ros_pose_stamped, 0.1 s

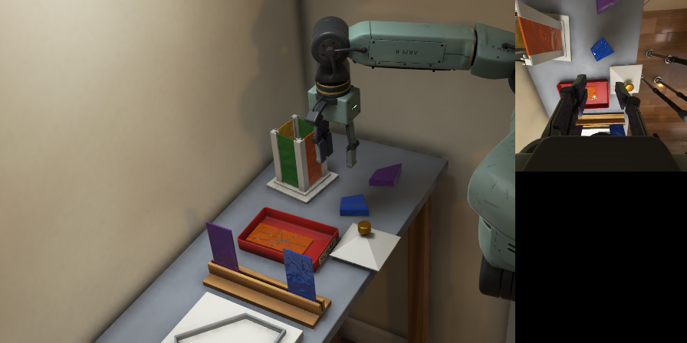R 669 -69 177, 1 0 -100, -98 -21 -1, 48. Base. Camera -152 734 988, 65 -48 -59, -66 -74 -12
pose: {position: {x: 0.6693, y: -0.0692, z: 0.1775}, orientation: {x: -0.778, y: 0.628, z: -0.004, w: 0.002}}
gripper: {position: 0.0480}
base: {forward: 0.0000, left: 0.0000, turn_left: 0.000}

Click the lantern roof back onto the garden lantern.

pose: {position: {x: 0.6194, y: -0.0516, z: 0.1514}, orientation: {x: -0.788, y: 0.615, z: -0.001, w: 0.001}}
